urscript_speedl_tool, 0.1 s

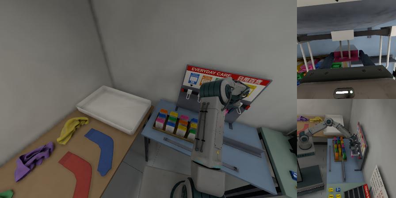R 572 608 535, 6 99 12, 91 0 -42, 79. Base. Camera 816, 0 68 74, 100 0 0

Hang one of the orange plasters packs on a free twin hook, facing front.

speedl(in_tool([-0.019, -0.001, -0.044, 0.00, 0.00, 0.00]), a=5)
rq_move(72)
set_base([0.000, 0.000, 0.00])
